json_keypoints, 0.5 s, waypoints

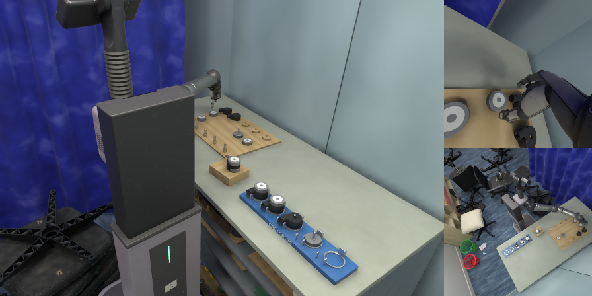R 459 -687 82, 0 0 -100, 62 -79 0, 42, tips 12 2 105, 13 76 105, 5 36 62, -8 34 55. Base. Camera -799 359 763, 64 -57 -51, -65 -76 4
{"arm": {"points": [459.4, -687.1, 201.5, 440.1, -662.3, 81.7, 478.1, -710.9, 81.4], "thumb": [12.4, 2.0, 104.5], "index": [13.0, 76.2, 105.4], "middle": [5.3, 36.4, 62.5], "ring": [-8.3, 33.6, 55.2]}, "base": [0.0, 0.0, 0.000]}

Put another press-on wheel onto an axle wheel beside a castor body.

{"arm": {"points": [460.4, -685.7, 169.7, 441.5, -661.7, 49.6, 480.2, -709.7, 49.8], "thumb": [12.3, 2.3, 104.6], "index": [13.0, 75.6, 105.4], "middle": [5.3, 36.2, 62.0], "ring": [-8.3, 33.6, 55.3]}}
